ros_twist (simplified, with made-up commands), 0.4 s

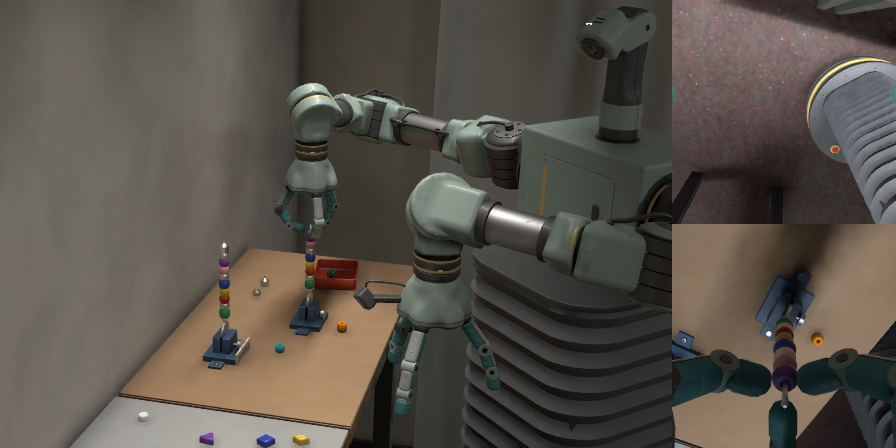R 339 -430 181, 0 0 -100, -71 70 0, 19, tips 0 -17 130, 16 8 131, -15 8 131. L 495 170 202, 0 0 -100, 0 -100 0, 142, tips 0 82 147, 71 -41 147, -71 -41 147. Base. Camera 1225 1135 844, -49 -81 -34, -86 51 2

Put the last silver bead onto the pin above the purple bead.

right_twist: {linear: {x: 0.027, y: -0.152, z: 0.061}, angular: {x: 0.00, y: 0.00, z: 0.00}}
right_gripper: {position: 0.026}
right_thumb: {thumb_x: 0.000, thumb_y: -0.004, thumb_z: 0.005}
right_index: {index_x: 0.001, index_y: 0.001, index_z: 0.003}
right_middle: {middle_x: -0.002, middle_y: 0.003, middle_z: 0.002}
left_twist: {linear: {x: 0.000, y: 0.000, z: 0.000}, angular: {x: 0.00, y: 0.00, z: 0.00}}
left_gripper: {position: 0.142}
left_thumb: {thumb_x: 0.000, thumb_y: 0.000, thumb_z: 0.000}
left_index: {index_x: 0.000, index_y: 0.000, index_z: 0.000}
left_middle: {middle_x: 0.000, middle_y: 0.000, middle_z: 0.000}
cmd_vel: {linear: {x: 0.000, y: 0.000}, angular: {z: 0.000}}
